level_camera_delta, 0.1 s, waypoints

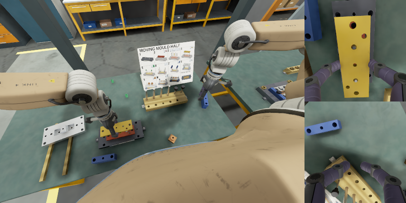R 270 461 347, 0 100 0, -43 0 -90, 18, tips 0 -18 146, 0 17 147. L -186 517 185, 1 100 -1, -25 2 97, 46, tips 0 31 145, 0 -32 146. Base. Head -24 56. Camera 632, 0 83 56, 100 0 0

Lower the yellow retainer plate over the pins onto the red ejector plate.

R500500500500500500499t500500500i500500500 L500499500501500501485t500465485i500550474 B500499500
